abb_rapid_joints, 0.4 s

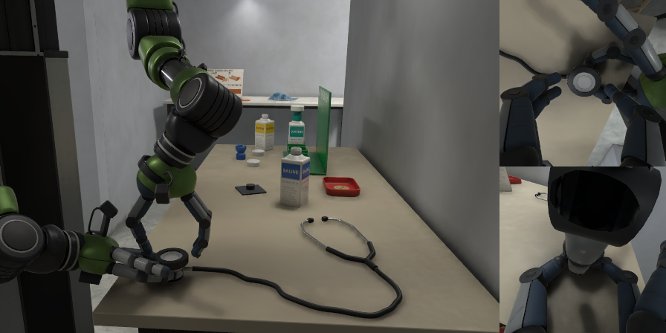R joints 5 -7 48 78 -71 -49, 395 -53 19, 75 61 -25, 66 -70 28, 61, tips 0 -20 145, 12 104 128, -12 12 142. L joints -33 12 65 34 -95 63, 397 -48 54, 2 3 -100, -84 -54 -3, 64, tips 0 42 146, 12 -39 146, -12 -40 146. Torso joints 811. Base. Camera 812 -499 344, -50 83 -25, 86 52 1
T_ROB_R: MoveAbsJ [5.1,-6.6,48.2,78.2,-71.1,-49.2], vmax, fine, tool0;
T_ROB_R: g_MoveTo 60.8;
T_ROB_R: Set_thumb [0.0,-20.2,145.3];
T_ROB_R: Set_index [11.5,103.7,127.8];
T_ROB_R: Set_middle [-11.5,11.9,142.4];
T_ROB_L: MoveAbsJ [-32.6,11.9,65.1,33.9,-94.9,62.8], vmax, fine, tool0;
T_ROB_L: g_MoveTo 63.9;
T_ROB_L: Set_thumb [0.0,41.5,145.7];
T_ROB_L: Set_index [11.5,-39.4,146.1];
T_ROB_L: Set_middle [-11.5,-39.5,146.1];
Set_torso [811.1];
Set_base [0.0,0.0,0.0];

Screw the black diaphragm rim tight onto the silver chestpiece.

T_ROB_R: MoveAbsJ [5.1,-6.6,48.0,78.2,-71.1,-49.2], vmax, fine, tool0;
T_ROB_R: g_MoveTo 45.9;
T_ROB_R: Set_thumb [0.0,-0.3,137.3];
T_ROB_R: Set_index [11.5,103.4,128.2];
T_ROB_R: Set_middle [-11.5,-8.9,132.1];
T_ROB_L: MoveAbsJ [-33.4,-0.1,79.7,34.7,-57.6,117.7], vmax, fine, tool0;
T_ROB_L: g_MoveTo 64.0;
T_ROB_L: Set_thumb [0.0,41.3,145.7];
T_ROB_L: Set_index [11.5,-39.7,146.1];
T_ROB_L: Set_middle [-11.5,-39.9,146.1];
Set_base [0.0,-0.1,0.0];
